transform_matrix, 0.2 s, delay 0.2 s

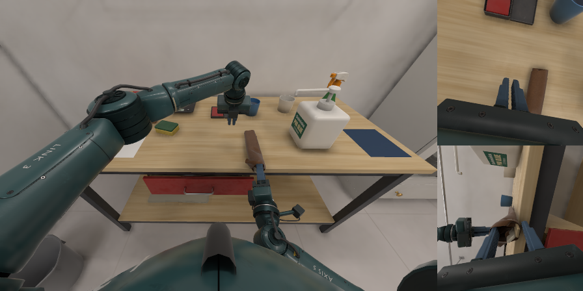R 425 -146 766, 99 -12 0, -4 -34 -94, 46. L 617 -53 845, 35 -2 -94, -5 -100 0, 7. Base. Head 0 42. Camera 113 0 1169, 74 0 -67, 0 -100 0
right matrix: -0.111 -0.040 0.993 0.425 -0.934 -0.337 -0.118 -0.146 0.340 -0.941 0.000 0.766; gripper: 0.046
left matrix: 0.937 -0.055 0.345 0.617 -0.052 -0.998 -0.017 -0.053 0.346 -0.002 -0.938 0.845; gripper: 0.007
base: 0.000 0.000 0.000
head: 0.000 0.734

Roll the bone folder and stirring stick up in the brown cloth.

right matrix: -0.111 -0.040 0.993 0.411 -0.934 -0.337 -0.118 -0.143 0.339 -0.941 0.000 0.765
left matrix: 0.904 -0.126 0.409 0.625 -0.115 -0.992 -0.052 -0.079 0.412 0.000 -0.911 0.839; gripper: 0.009
head: -0.003 0.734
